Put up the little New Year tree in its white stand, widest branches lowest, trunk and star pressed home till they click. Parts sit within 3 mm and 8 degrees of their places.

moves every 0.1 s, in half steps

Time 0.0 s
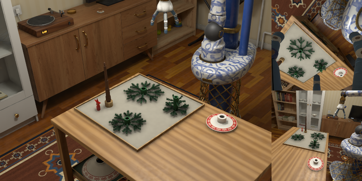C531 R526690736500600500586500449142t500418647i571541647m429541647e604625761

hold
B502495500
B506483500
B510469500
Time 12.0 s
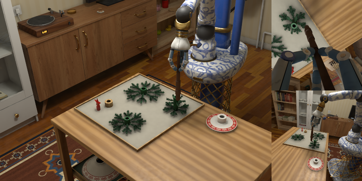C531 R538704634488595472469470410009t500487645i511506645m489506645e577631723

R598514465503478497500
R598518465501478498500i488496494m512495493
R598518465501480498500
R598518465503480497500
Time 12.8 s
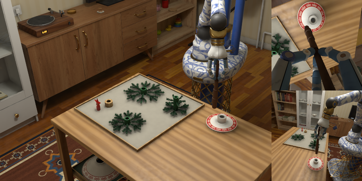C531 R580710620498596474496473404009t500487645i511506645m489506645e585634716

R551512482501488498500
R534508487500492500500
R514506492500496500500
R503504497
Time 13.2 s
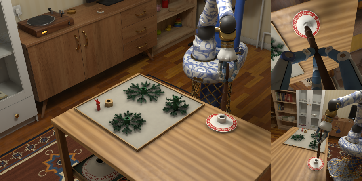C531 R589711617500597474502474403009t500487645i511506645m489506645e587635713

R496502499499500498500
hold
R494504500
R491516498498500499500
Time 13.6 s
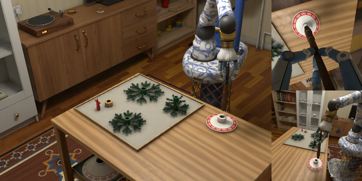C531 R589711617501596474502474404009t500487645i511506645m489506645e587635714

R488528495496500499500
R486532495494500500500
R486528495
R491516498
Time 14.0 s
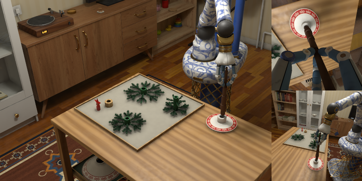C531 R587717617501596470502470404009t500487645i511506645m489506645e586635713

R493508498498500501500
hold
hold
hold
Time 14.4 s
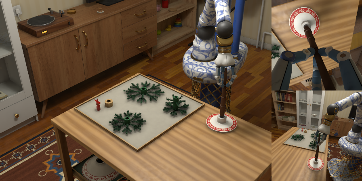C531 R587717616501595469502469405009t500487645i511506645m489506645e586635714

hold
R498504501
hold
hold
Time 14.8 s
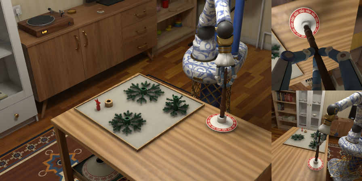C531 R587718617501595470502470405009t500487645i511506645m489506645e586635714

hold
hold
R496506499
R496510499
